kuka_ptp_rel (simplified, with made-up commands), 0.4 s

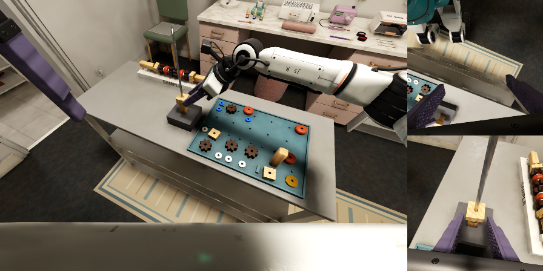R joints 81 24 -87 82 -88 47 -17, 576 55 874, 24 63 -74, 94 -35 0, 47. L joints 143 64 -104 122 128 -106 67, 300 270 1084, 0 0 -100, -11 99 0, 128. Torso joints 301. Camera 142 0 1258, 57 0 -82, 0 -100 0

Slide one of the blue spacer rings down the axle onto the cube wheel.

R: PTP_REL {A1 -0.60, A2 6.61, A3 -2.41, A4 5.29, A5 -8.92, A6 -3.98, A7 13.60}
R: GRIP(31.5)
